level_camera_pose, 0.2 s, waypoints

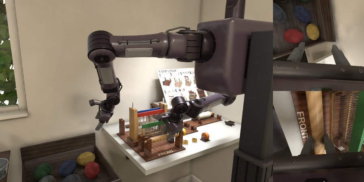R 157 444 957, -19 91 38, -45 -42 79, 27. L -214 400 1035, -48 79 38, -15 -50 85, 70. Base. Camera 537, 0 21 98, 100 0 0
R539611489481591538455458579027 L446600509452579538485450585070 B500500500

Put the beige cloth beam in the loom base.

R539611489481591538455458579042
